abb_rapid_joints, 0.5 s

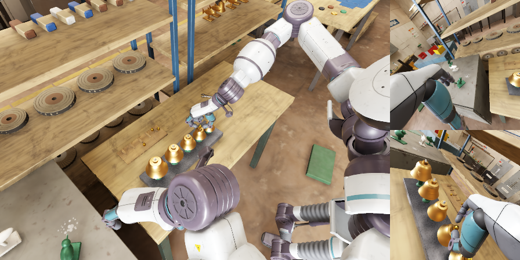R joints 138 54 -125 127 -129 52 -105, 650 -161 128, 0 0 -100, 97 24 0, 10, tips 24 36 134, 26 80 135, 8 54 92. L joints 107 75 -44 123 75 -102 54, 594 399 437, 0 -1 -100, -97 -24 0, 119, tips 21 14 152, 30 -130 154, 6 -130 154. Torso joints 440. Base. Camera 445 544 992, 20 -61 -77, -94 -34 3
T_ROB_R: MoveAbsJ [138.3,54.0,-125.4,127.0,-129.4,52.1,-104.8], vmax, fine, tool0;
T_ROB_R: g_MoveTo 10.4;
T_ROB_R: Set_thumb [23.6,36.4,133.7];
T_ROB_R: Set_index [25.9,80.5,135.2];
T_ROB_R: Set_middle [8.4,53.9,92.3];
T_ROB_L: MoveAbsJ [106.8,75.0,-44.1,123.1,75.1,-101.7,53.8], vmax, fine, tool0;
T_ROB_L: g_MoveTo 119.0;
T_ROB_L: Set_thumb [21.5,13.7,151.9];
T_ROB_L: Set_index [29.9,-129.6,153.6];
T_ROB_L: Set_middle [5.8,-130.1,154.5];
Set_torso [439.9];
Set_base [0.0,0.0,0.0];

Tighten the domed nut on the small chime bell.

T_ROB_R: MoveAbsJ [138.1,53.8,-125.1,127.0,-129.7,52.7,-103.8], vmax, fine, tool0;
T_ROB_R: g_MoveTo 1.6;
T_ROB_R: Set_thumb [24.0,40.9,133.1];
T_ROB_R: Set_index [26.3,71.8,135.3];
T_ROB_R: Set_middle [8.4,54.1,92.3];
Set_base [0.0,-0.1,0.0];
